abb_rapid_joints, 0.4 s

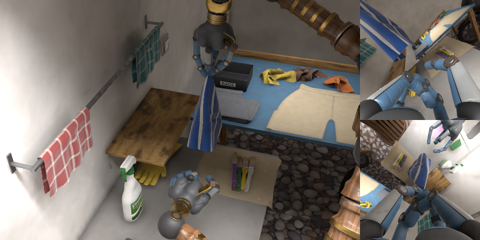R joints 30 108 -70 103 108 -103 79, 601 -28 1471, 8 1 -100, 100 0 8, 0, tips 0 -3 174, -25 0 111, 8 13 180, 18 0 144. L joints 76 37 -82 104 112 -78 19, 587 130 1149, 0 -98 -21, -100 0 0, 45, tips 0 30 175, -27 0 110, 0 -35 179, 12 0 139. Torso joints 505. Base. Camera 279 1205 2206, 27 -76 -59, -95 -32 -1
T_ROB_R: MoveAbsJ [29.7,108.5,-69.7,103.4,108.3,-102.9,78.9], vmax, fine, tool0;
T_ROB_R: g_MoveTo 0.0;
T_ROB_R: Set_thumb [0.0,-3.2,173.6];
T_ROB_R: Set_index [-25.2,0.0,111.0];
T_ROB_R: Set_middle [8.1,12.5,180.3];
T_ROB_R: Set_ring [17.7,0.1,144.2];
T_ROB_L: MoveAbsJ [76.0,37.2,-82.4,104.3,112.0,-77.6,19.2], vmax, fine, tool0;
T_ROB_L: g_MoveTo 45.3;
T_ROB_L: Set_thumb [0.0,30.3,175.3];
T_ROB_L: Set_index [-27.0,-0.1,109.9];
T_ROB_L: Set_middle [0.0,-34.6,178.6];
T_ROB_L: Set_ring [12.4,0.2,139.4];
Set_torso [504.7];
Set_base [0.0,0.0,0.0];

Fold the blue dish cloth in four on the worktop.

T_ROB_R: Set_thumb [0.0,-1.7,172.6];
T_ROB_R: Set_index [-26.1,0.0,114.3];
T_ROB_R: Set_middle [6.9,8.6,178.4];
T_ROB_R: Set_ring [25.7,0.1,133.9];
T_ROB_L: g_MoveTo 45.2;
T_ROB_L: Set_thumb [0.0,30.4,175.3];
T_ROB_L: Set_index [-26.2,-0.2,114.3];
T_ROB_L: Set_middle [0.0,-34.4,178.2];
T_ROB_L: Set_ring [17.8,0.2,128.9];
Set_base [0.1,0.2,0.0];
